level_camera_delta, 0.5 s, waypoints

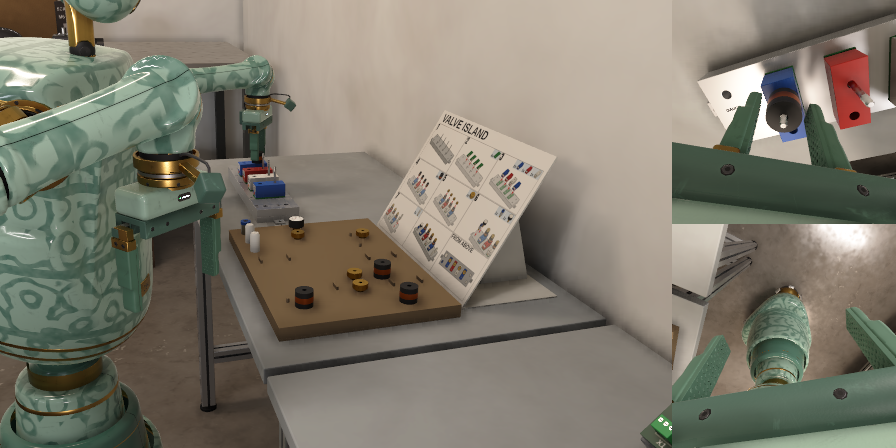R -177 338 728, 0 100 0, -55 0 -83, 110. L -194 455 1788, -1 100 1, -21 0 -98, 42. Base. Camera 520, 1 34 94, 100 -3 0

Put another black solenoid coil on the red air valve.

L518454462500509500503 B500500500
